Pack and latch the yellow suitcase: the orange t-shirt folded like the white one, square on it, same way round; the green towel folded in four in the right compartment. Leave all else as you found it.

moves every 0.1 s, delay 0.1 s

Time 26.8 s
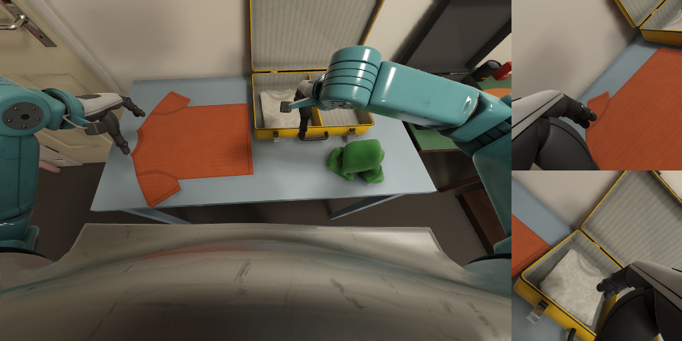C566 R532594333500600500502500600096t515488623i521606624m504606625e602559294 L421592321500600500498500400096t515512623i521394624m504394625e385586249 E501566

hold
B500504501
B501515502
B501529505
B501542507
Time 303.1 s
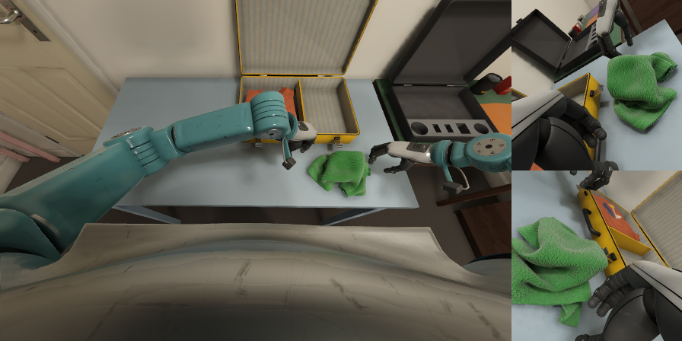C566 R604628313498600502431497572036t515521624i522572626m504572625e636540240 L532613317500600500413500450030t515476624i522431626m504431625e440580298 E501566

R501497499499518499500
R500498499499518499500
R500499498499518499500
R500499498499518499500
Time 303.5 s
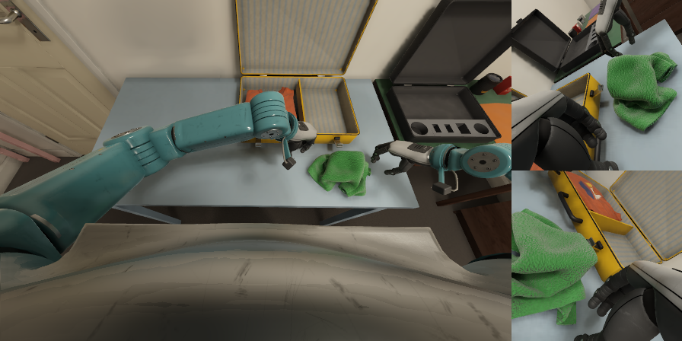C566 R604627312500600500454500589037t515521625i521572626m504573625e636536238 L532613317500600500413500450030t515476624i522431626m504431625e440580298 E501566

R499500498500518500500
R499501499500518500500
R499502499500518500500
R498503499500519500500
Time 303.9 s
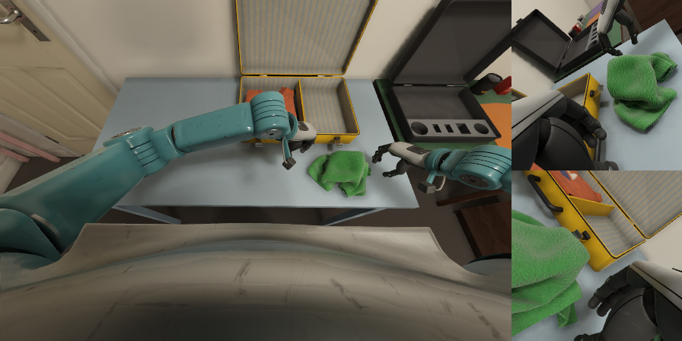C566 R604628311501600500475500597036t515521625i521572626m504573625e636535237 L532613317500600500413500450030t515476624i522431626m504431625e440580298 E501566

R497504498500519500500
R497504499501518500500
R497505499501517500500
R496506499500514500500
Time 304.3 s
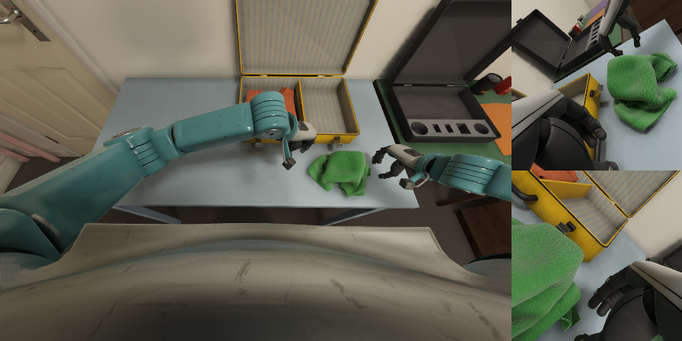C566 R603629310501600500501500600036t515521625i521572626m504573625e636537238 L532613317500600500413500450030t515476624i522431626m504431625e440580298 E501566

R495508499500511500500
R496510500
R495512500
R496511500
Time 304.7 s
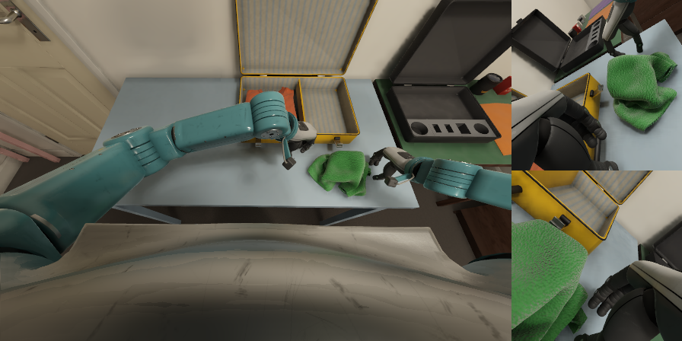C566 R601633310501600500514499599036t515521625i521572626m504573625e636542240 L532613317500600500413500450030t515476624i522431626m504431625e440580298 E501566

R496510500
R497507500
R498505500
R500503500
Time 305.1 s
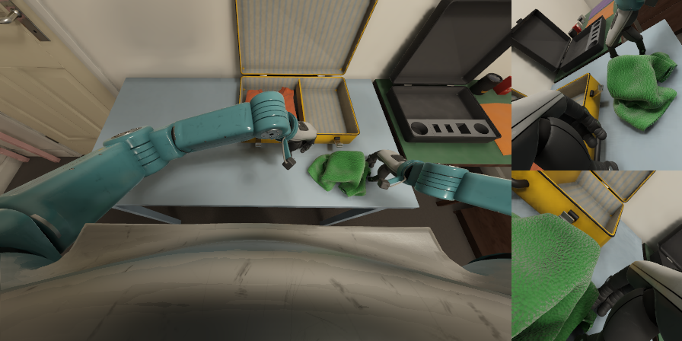C566 R599636310501600501513499599036t515521625i521572626m504573625e635546241 L532613317500600500413500450030t515476624i522431626m504431625e440580298 E501566

hold
Ri500501500
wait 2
R499501499t500507500i500495500m500495500
hold
R499502500t500507500i500495500m500495500
